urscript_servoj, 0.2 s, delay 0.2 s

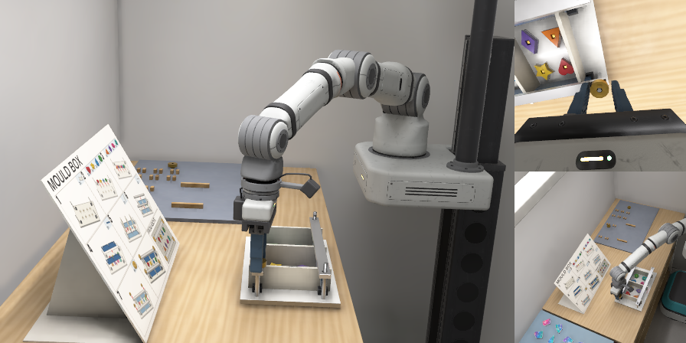R joints -61 72 35 0 72 67, 433 660 81, 0 0 -100, 12 99 0, 35. Torso joints 586. Base. Camera 431 1721 537, 1 -96 -27, -100 -2 4
servoj([-1.0572, 1.2651, 0.6125, -0.0014, 1.2610, 1.1774])
rq_move(173)
set_torso([0.586])
set_base([0.000, 0.000, 0.0000])

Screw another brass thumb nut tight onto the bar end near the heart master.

servoj([-1.0563, 1.2653, 0.6102, 0.0017, 1.2626, 0.2239])
